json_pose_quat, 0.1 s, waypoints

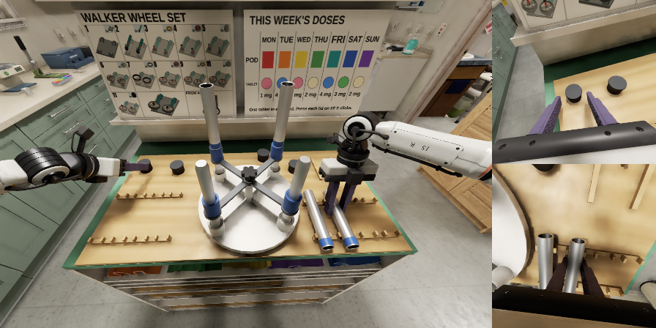R 425 -287 28, -26 0 -97, -1 -100 0, 31. L 608 366 66, 71 -12 -70, -17 -99 0, 64. Base. Head -3 44. Camera 152 -4 495, 72 -3 -69, -5 -100 0
{"right": {"position": [0.425, -0.287, 0.028], "rotation": [0.001, -0.991, 0.005, 0.131], "gripper": 0.031}, "left": {"position": [0.608, 0.366, 0.066], "rotation": [0.033, 0.918, -0.076, 0.389], "gripper": 0.064}, "base": [0.000, 0.000, 0.000], "head": [-0.048, 0.766]}

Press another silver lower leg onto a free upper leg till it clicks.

{"right": {"position": [0.425, -0.287, 0.052], "rotation": [0.002, -0.992, 0.000, 0.127], "gripper": 0.000}, "left": {"position": [0.608, 0.366, 0.067], "rotation": [0.033, 0.917, -0.079, 0.390]}, "head": [-0.050, 0.763]}
